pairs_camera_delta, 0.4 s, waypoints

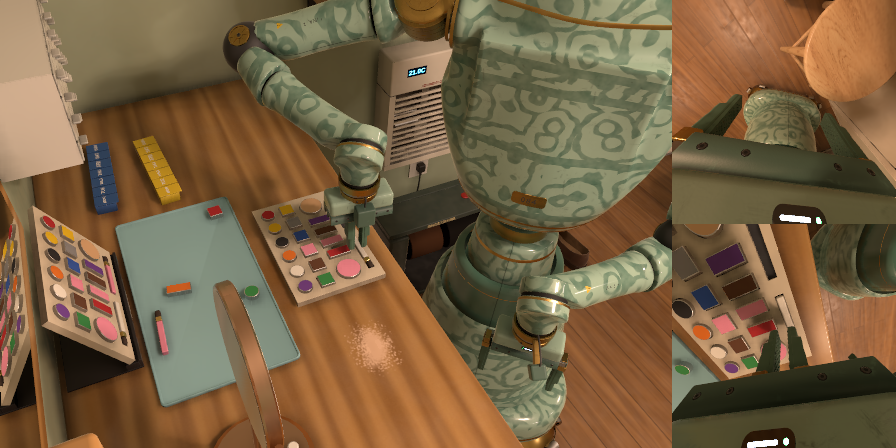R 37 30 1121, -1 71 70, 96 -20 21, 12. L 324 267 1109, -1 71 70, -93 -26 25, 110. Base. Camera 1651, 1 -71 -70

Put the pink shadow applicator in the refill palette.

R: position x=-56 y=+7 z=-36 rotation rx=-0.2 ry=+21.3 rz=+21.4 grip=+7 | L: position x=+0 y=+0 z=+0 | base forward=+0 left=+0 turn_left=+0.0
